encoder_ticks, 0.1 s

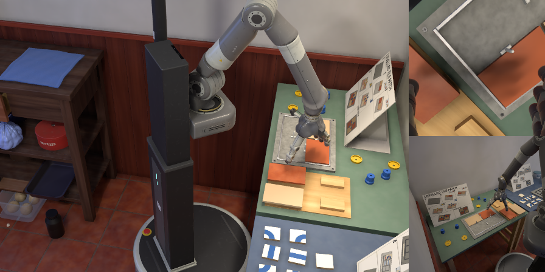R joints 56 25 18 128 -9 33 -61, 400 -237 94, 8 10 -99, 97 22 10, 152, tips 0 -93 176, 30 91 178, 0 91 178, -30 91 178. Torso joints 824. Base. Camera -595 -1475 1390, 31 71 -63, 92 -40 1
2688,2337,2255,3501,1948,2421,1357,152,0,-93,176,30,91,178,0,91,178,-30,91,178,824,0,0,2048

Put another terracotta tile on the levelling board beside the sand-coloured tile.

2660,2308,2190,3534,1963,2408,1480,152,0,-93,176,30,91,178,0,91,178,-30,91,178,824,0,0,2048
